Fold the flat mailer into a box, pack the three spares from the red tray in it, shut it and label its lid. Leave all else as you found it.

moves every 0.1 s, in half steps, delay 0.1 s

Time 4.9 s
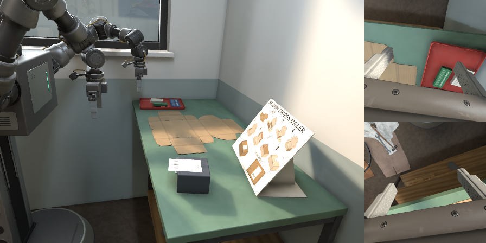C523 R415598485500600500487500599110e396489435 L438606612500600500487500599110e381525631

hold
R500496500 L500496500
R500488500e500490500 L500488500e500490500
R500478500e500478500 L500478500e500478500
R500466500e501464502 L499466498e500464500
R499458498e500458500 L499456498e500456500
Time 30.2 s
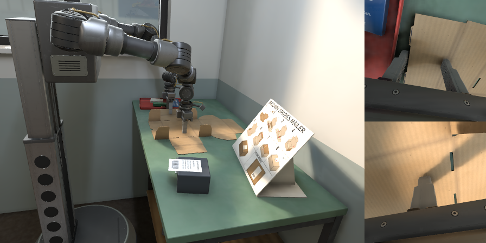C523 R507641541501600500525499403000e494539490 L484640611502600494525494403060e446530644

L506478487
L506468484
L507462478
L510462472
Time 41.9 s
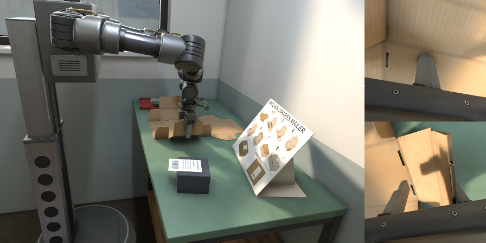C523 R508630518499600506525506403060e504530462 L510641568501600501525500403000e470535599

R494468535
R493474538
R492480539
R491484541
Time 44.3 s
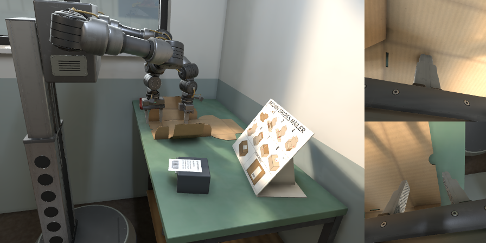C523 R466634553506600502403506475060e487539503 L510641568501600500525500403000e470535599

hold
hold
R504500502
R507502503
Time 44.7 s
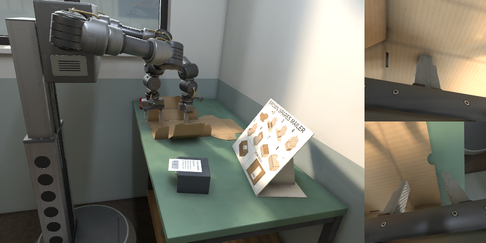C523 R466634553506600502403506475060e487539503 L510641568501600500525500403000e470535599

hold
hold
hold
R506518501
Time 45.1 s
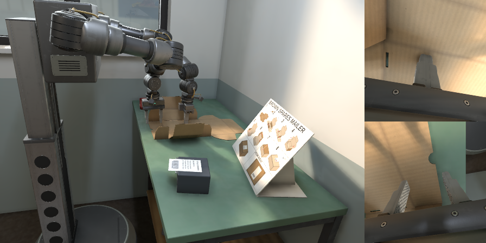C523 R467634553506600502403506475060e487539503 L510641568501600500525500403000e470535599

R506534501
R508538502
R508530502
R511516502
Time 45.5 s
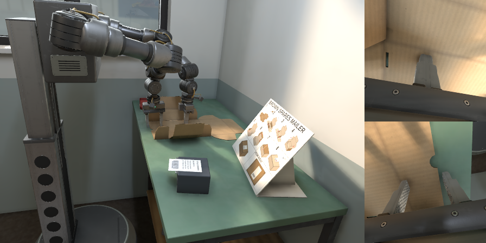C523 R468640553506600502403506475060e486543503 L510641568501600500525500403000e470535599

R511508502
R515504505
R518504505
hold
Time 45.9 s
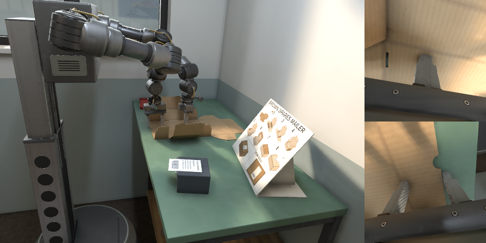C523 R469641554505600502403505475061e486544503 L510641568501600501525500403000e470535599

R514502503
R513498501
R513492501
R514482503
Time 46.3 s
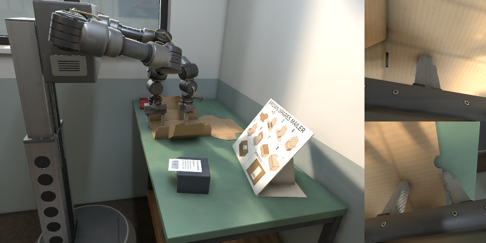C523 R469641554505600502403505475062e486544503 L510641568501600500525500403000e470535599

R517472504
R519462504
R526456507
R537452509
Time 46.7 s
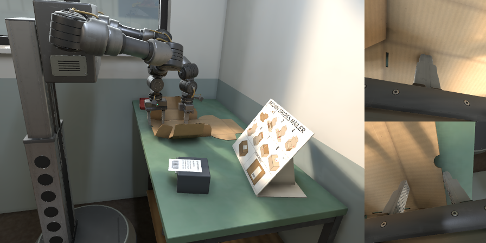C523 R470635554505600502403505475062e487540503 L510641568501600500525500403000e470535599

R541454509
R513472494
R475498476
R465530454e511520474
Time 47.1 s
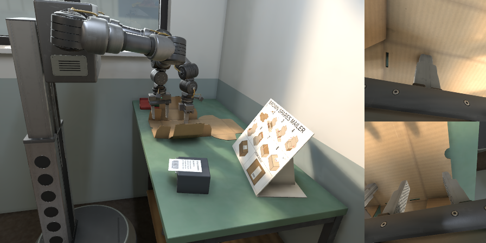C523 R473628554506600502403506475060e489534501 L510641568501600500525500403000e470535599

R481552441e513532465
R502560441
R516556451
R521530474
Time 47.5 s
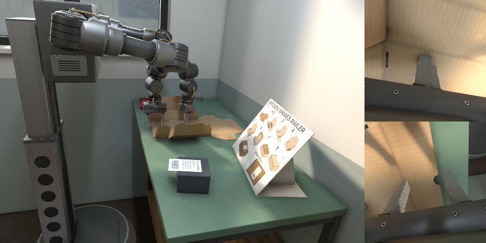C523 R471638542506600502403507475060e492542493 L510641568501600500525500403000e470535599

R522506493
R522482505
R522470507501500497497
R527462509
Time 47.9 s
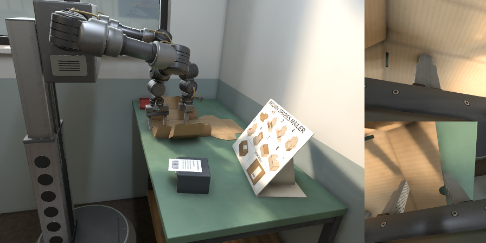C523 R473637541505600502403505475062e493541491 L510641568501600500525500403000e470535599

R534460509503502493489
R541460512503502491500
R544468512504502488486
R544478512503500486500
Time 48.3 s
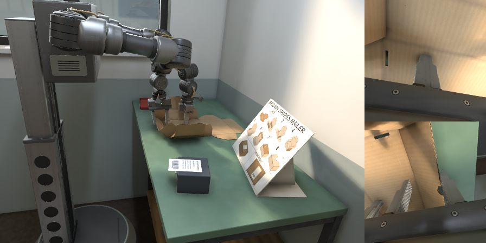C523 R477629542508600503404509475045e495536491 L510641568501600501525500403000e470535599

R541490512504500483487
R535502510503500486500
R529516508502502492488
R519540504497502507500
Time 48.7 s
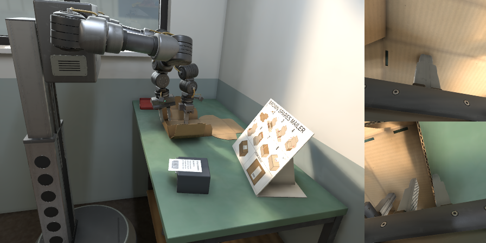C523 R483627544517598505405517475020e495533491 L510641568501600500525500403000e470535599

R507560500496500519500e495534496
R502564499495500525500
R500552500494500523500
R498534501495500515500
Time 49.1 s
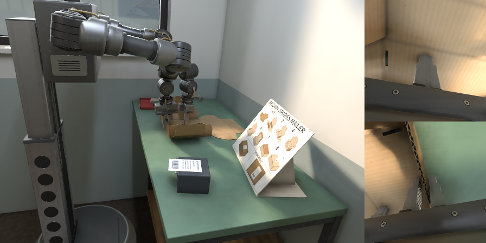C523 R484639544502600501403503475014e494540491 L510641568501600500525500403000e470535599

R498522501499500506486
R501516502
R501514502
hold
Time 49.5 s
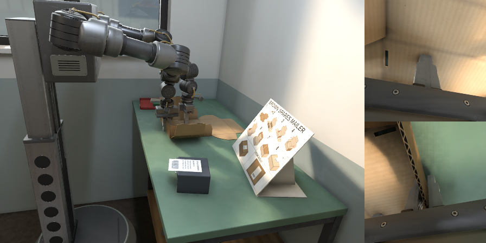C523 R484641544501600501403501475005e493542492 L510641568501600500525500403000e470535599

L496516498499496503540
L508488502499478503540
L523460506498454501540
L534450511500432500540
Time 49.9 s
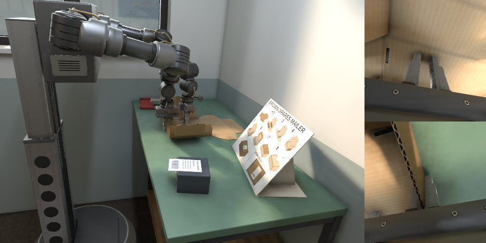C523 R483641544501600501403501474003e493542492 L510639568500600500534500406025e470535599

L529464515500418500540
R500514500499502503500 L521486515498412501540
L521496515498412501500
L521500515500414500500
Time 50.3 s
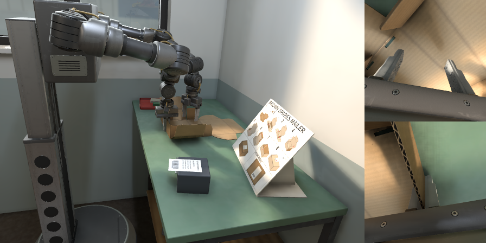C523 R483641544501600501403501474003e493542492 L515632571500600500579500439082e470534600

L520502513500414500500
L517502515500414500500
L516502521500418500500
L510504537501430502500
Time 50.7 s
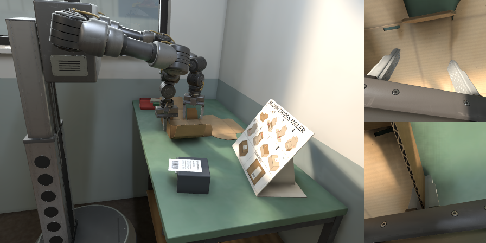C523 R483641544501600501403501474003e493542492 L519632574500600500600500495086e470538599

L504506554501450502500
L494506568500472500500
L485506569e483494561
L488504548
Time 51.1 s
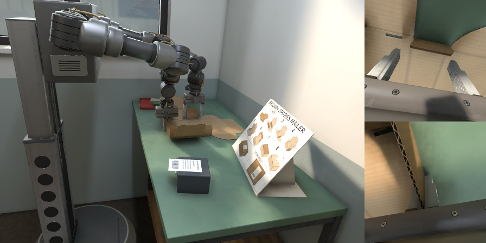C523 R483641544501600501403501474003e493542492 L518633586500600500597500526086e467540607

hold
hold
hold
hold
